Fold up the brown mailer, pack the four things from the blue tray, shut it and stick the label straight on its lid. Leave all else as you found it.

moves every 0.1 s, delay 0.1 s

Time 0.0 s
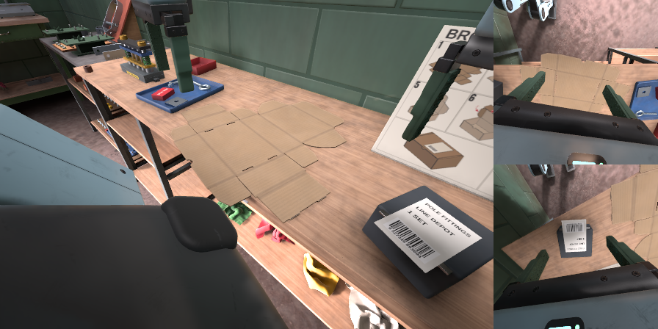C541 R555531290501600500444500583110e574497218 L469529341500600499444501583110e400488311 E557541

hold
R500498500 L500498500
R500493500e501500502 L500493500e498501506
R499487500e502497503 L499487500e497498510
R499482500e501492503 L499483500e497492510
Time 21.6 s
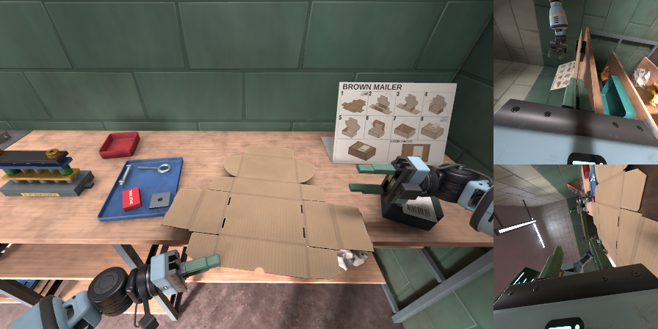C539 R562582342400500506500600500050e633564265 L483609306597497526501600508002e382604232 E500540

L481463497502510499500e482478512
L481463497502511499500
L481463498502511499500
L482465498501510499500
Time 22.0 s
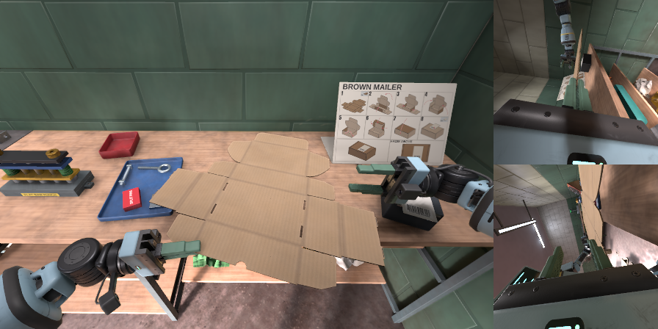C539 R562582342400500506500600500050e633563265 L474591305600496507503599510002e375594238 E500540

L489478499501506499500
hold
L500499500
hold
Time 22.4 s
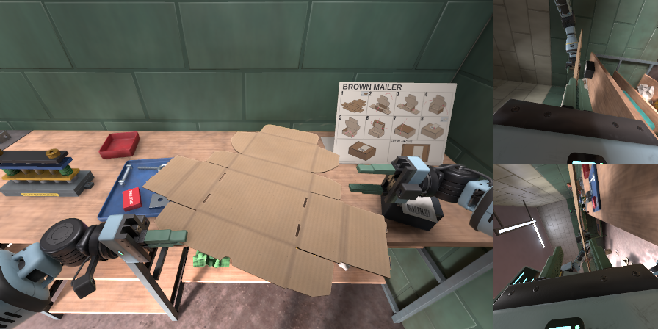C539 R562582342400500506500600500050e633564265 L472587304600496504504599510002e373592239 E500540

R497502500e499498502
R481512504500500502500e492506509
R463520508499500504494e484516517
R451517508499499503500e481516520
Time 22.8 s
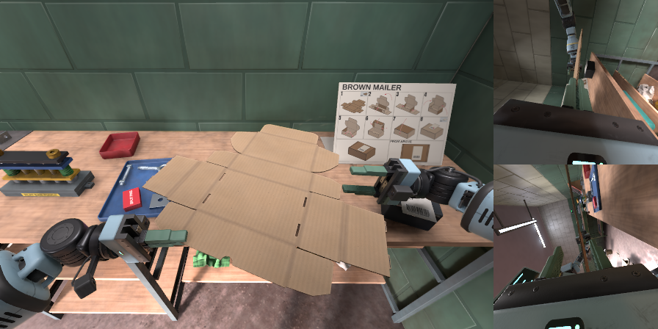C539 R554587344400497505497600499050e630567269 L472588304600496504504599510002e373592239 E500540

R450504506500500501474
R461498503
R476499501
R490500501
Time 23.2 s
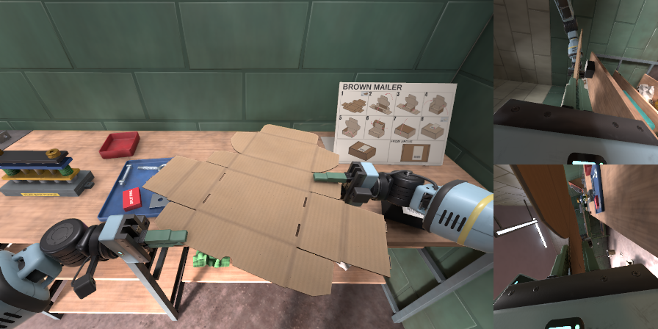C539 R537588345400496505496600499024e625570274 L472587304600496504504599510002e373592239 E500540

hold
R501500500
R500500500500500500476
R500500500
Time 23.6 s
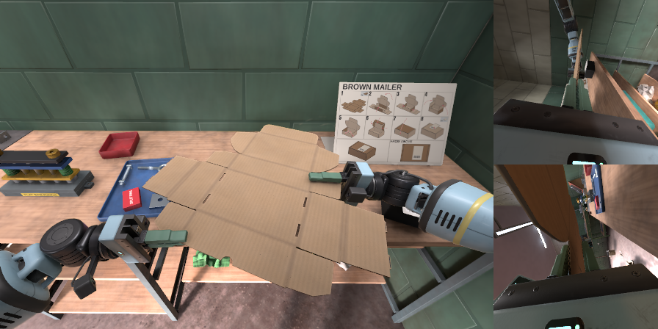C539 R537588345400496505496600499023e624570274 L472587304600496504504599510002e373592239 E500540

hold
hold
hold
L500499500501500498500
hold
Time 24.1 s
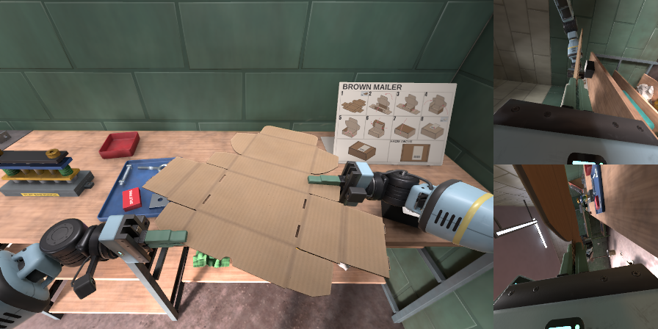C539 R537588345400496505496600499002e624570274 L472588304600496504503599511002e373592239 E500540

hold
R500500500501500500500 L500500500499499499500
R499504503507497498500 L502503498493497501500
R497508507513495495500 L503506496487494503500
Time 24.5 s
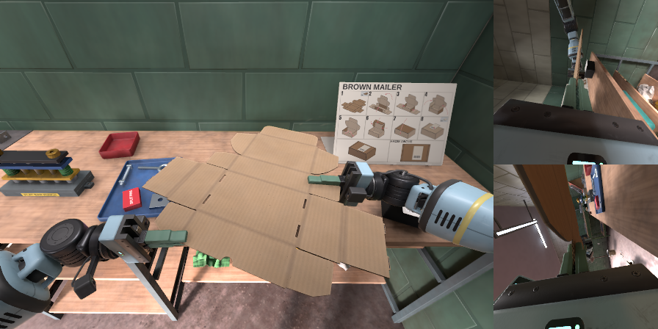C539 R537588345400497505497600500002e623570275 L472588304600497505503600509002e372591239 E500540

R495509508515494494500 L504507496485493504500
R495510507516494494500 L504507496484494504500
R496511506516494495500 L504507497483494504500
R496510506516494495500 L505508498483494504500
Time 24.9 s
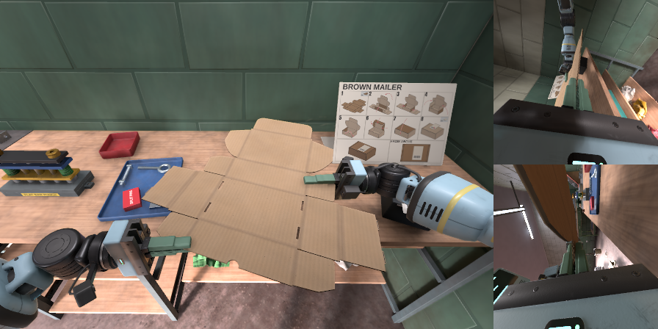C539 R535592348400504496504598522002e617571281 L474591302599506514496599486002e368585237 E500540

R495510506517494495500 L505508498483494503500
R494510506517494496500 L505508498483494503500
R494510505517494497500 L505509499483494503500
R495510504517494497500 L506509500482494503500
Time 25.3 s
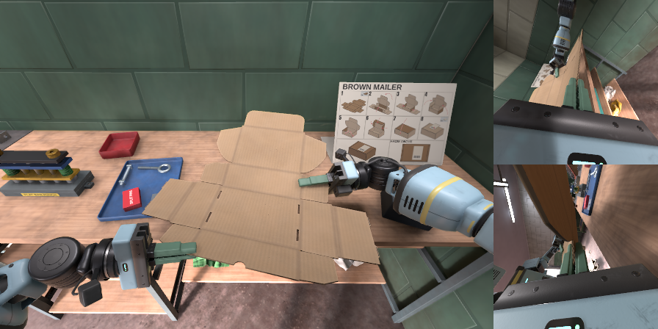C539 R532597351401512489506589544002e610571286 L477595301597515520494592462002e366579240 E500540

R495510504517494497500 L506509501482494503500e497481517
R494510504517494498500 L506509501482494502500e498481518
R493511503517494498500 L505510501482494502500e500485516
R494511503517494499500 L506510502482494501500e502488516
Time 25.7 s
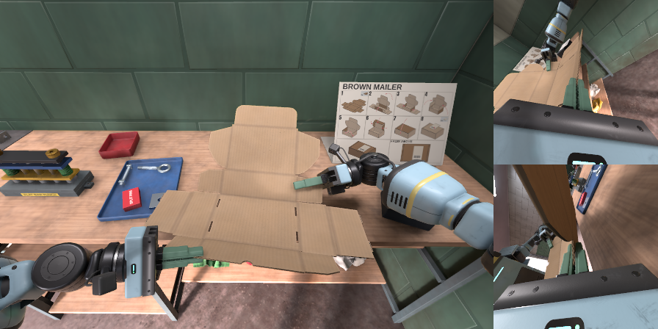C539 R530601353403519485505575565002e605572289 L479599301594524524495579439002e365572246 E500540

R495511502517494499500 L507510502482494501500e504489517
R495512502517494500500 L507510503481494501500e504490517
R494512501516494500500 L506511503481494500500e505492516
R494513501516494500500 L505512503482495499500e506495515
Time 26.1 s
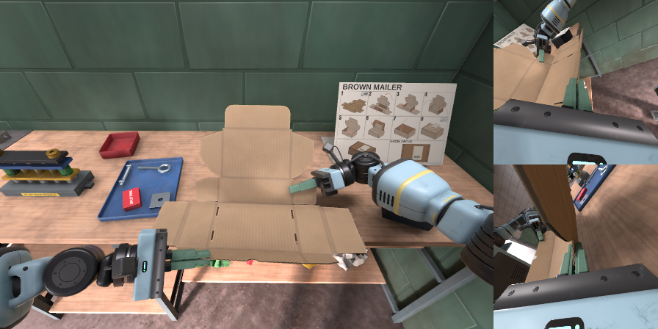C539 R528606354405525482499557582002e599574292 L482603303591532525500561421002e366567253 E500540

R495512500517495500500 L505512505482495499500e506499513
R497513498517497501500 L504512506481497499500e507505510
R499513497517498501500 L502513507482498499500e508509507
R500513496517499501500 L501513508483499499500e508511506
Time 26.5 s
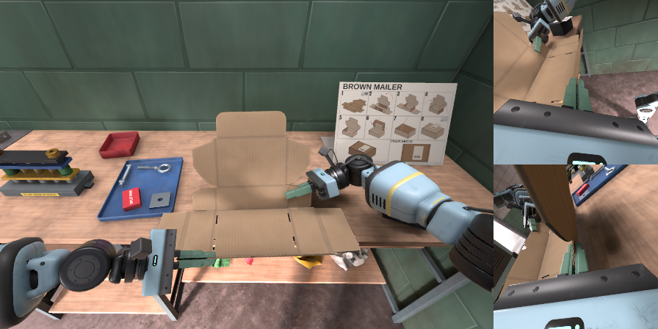C539 R526612353406529483494535593002e599576291 L483609305590537521506538407002e369568258 E500540

R500513496516500502500 L500514509482500499500e509511507
R500511495516500502500 L500512509482500499500e509509508
R501506495517500502500 L500506509483499498500e508506509
R501503494516500501500 L500501508483499498500e507504508
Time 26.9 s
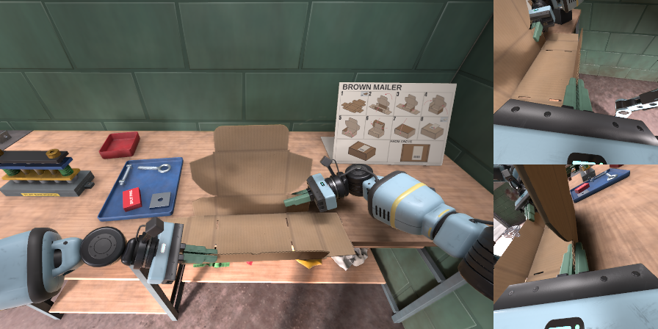C539 R526617352405531490493512599002e604579286 L483614309591540511506513401002e372571262 E500540

R501502496510500500500 L500502508481500498500e508505509
L500503508480500498500e509505510
L500504508481500498500e509505510
L500505507481500499500e510505509
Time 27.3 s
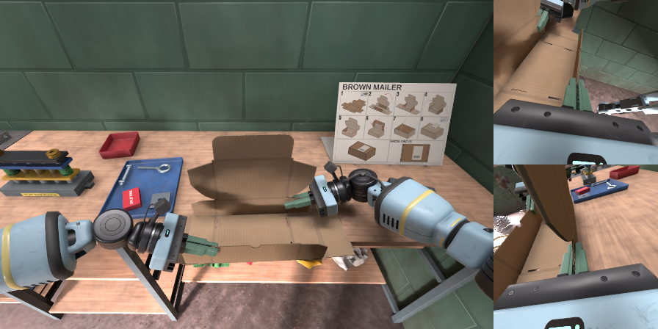C539 R526616350405531494493500600002e607580284 L483613313592539499506483402002e376572266 E500540

L500505506481500499500e510506509
L500506506481500499500e510506509
L500507505481500499500e511506509
L500507504481500499500e511505509
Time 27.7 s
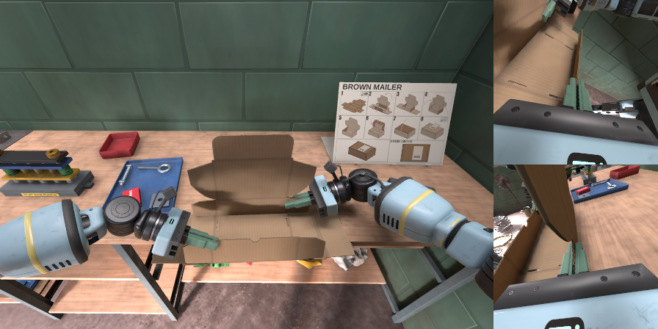C539 R526617350405531494493500600002e607580284 L482614317593536489505458409002e380574271 E500540

L500508503482500499500e511506508
L500508502485500499500e509506507
R501503500500500500500 L500504497497500500500e501502500
L500501492510500501500e493499493
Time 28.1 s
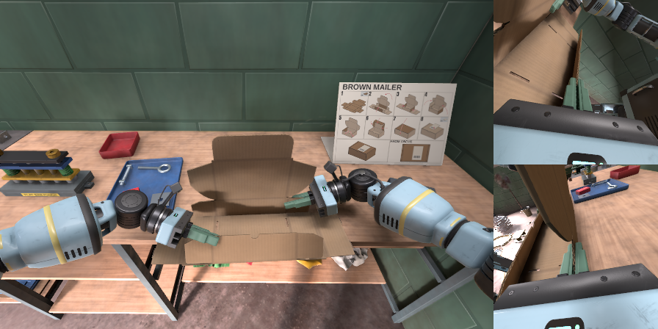C539 R526616350405531493493500600002e607580284 L482615319593532483505442419002e383575273 E500540

L500499489517501501500e489497489
L499499489517501502520e488497489
L496499489517501502500
L490496491517501502534
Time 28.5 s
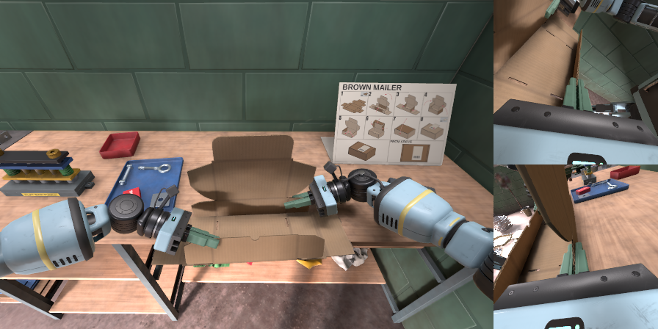C539 R526617350405531493493500600002e607580285 L482615315592537491506463407012e378574268 E500540

L476488496514501501500
L463484501510501501514
L459490514508500502500
L462500526507500503504
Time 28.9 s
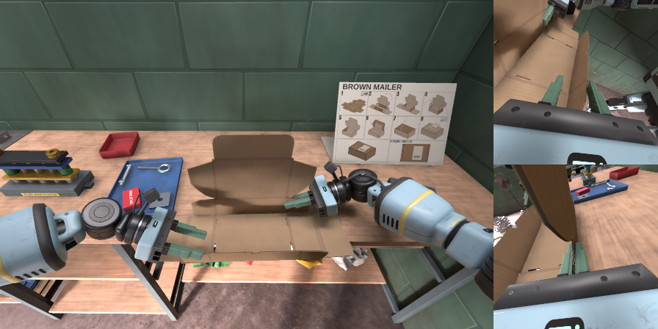C539 R526616351405531494494500600002e607580284 L471609315591541498506482402048e370569260 E500540

L468508535506501503500
L472511540506501504500e509501514
L481510544505500504500e515502522
L488508548504500504500e522504527
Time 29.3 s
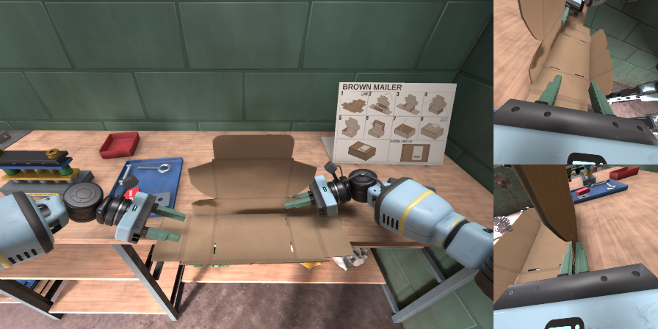C539 R526616350405530494494500600002e607580284 L456613332589546502506492400052e374569265 E500540

L496506551504500503500e529505531
L500504551504500502500e533503534
L502504549503500502500
L503504546503500503500
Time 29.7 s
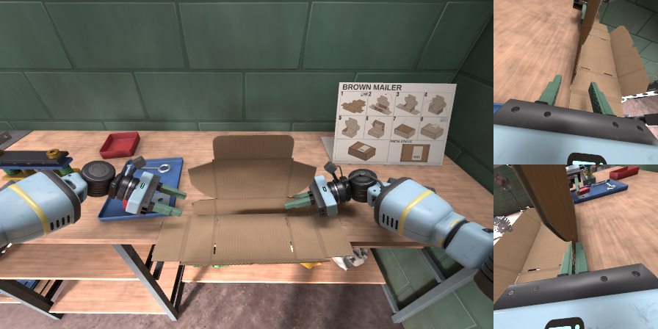C539 R526617351405530494493500600002e607580284 L454615351588548504506497400052e387571279 E500540

L502502532
hold
L500501502
hold
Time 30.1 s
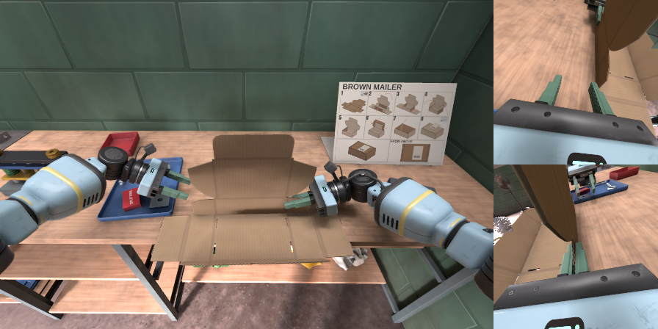C539 R526616351405530494493500600002e607580284 L455615362587550505506500400052e395571285 E500540

hold
hold
L518504502500501498500
L534507500500502496500
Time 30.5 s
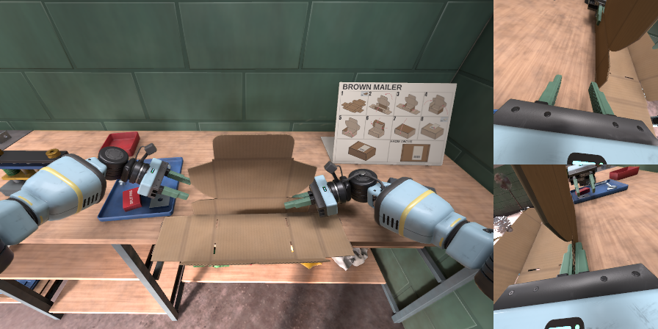C539 R526617351405530494493500600002e607580284 L455615362587550505506500400052e397572286 E500540

L529508485500501496500
L513505469501500495500
L510503461501500493500e470510474
L520502464500500491500e481511479
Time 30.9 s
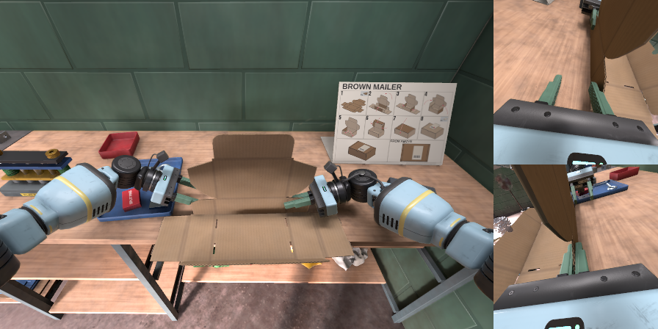C539 R526617350405531494493500600002e607580285 L466618354590543504504500400052e391577280 E500540

L530501475500500490500e496515487
L534501485500500489490e507519494
L530501495500500491500
L523501501500500494474
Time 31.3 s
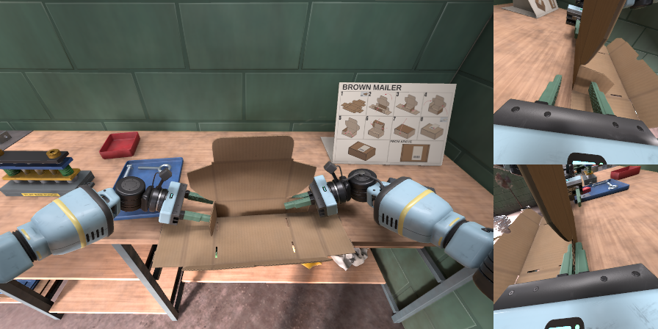C539 R526617350405531493493500600002e606580285 L478619344595530504505500400042e392584276 E500540

L513499506500500497500
L504500508500500499480
L500501508
L500501505
